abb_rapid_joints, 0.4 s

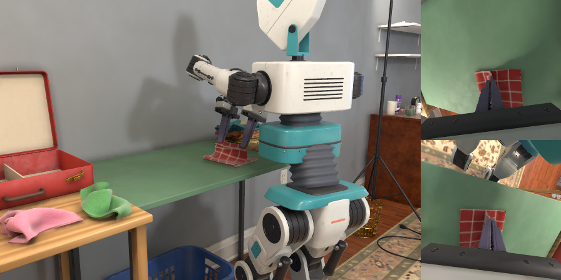R joints 89 24 -94 118 -93 65 -105, 334 48 79, -2 37 -93, -33 87 36, 3. L joints 103 5 -115 73 -70 94 81, 463 91 79, -16 34 -93, 29 -88 -37, 3. Torso joints 316. Base. Camera -975 870 421, 87 -44 -20, -45 -89 0
T_ROB_R: MoveAbsJ [89.3,23.9,-93.5,117.9,-92.6,64.9,-105.2], vmax, fine, tool0;
T_ROB_R: g_MoveTo 2.9;
T_ROB_L: MoveAbsJ [103.4,4.9,-114.7,73.3,-70.2,94.2,81.2], vmax, fine, tool0;
T_ROB_L: g_MoveTo 3.1;
Set_torso [315.8];
Set_base [0.0,0.0,0.0];

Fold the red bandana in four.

T_ROB_R: MoveAbsJ [85.6,29.6,-94.7,119.1,-94.5,60.9,-110.1], vmax, fine, tool0;
T_ROB_R: g_MoveTo 0.0;
T_ROB_L: MoveAbsJ [99.8,-1.4,-116.2,64.7,-70.8,95.9,79.6], vmax, fine, tool0;
T_ROB_L: g_MoveTo 1.0;
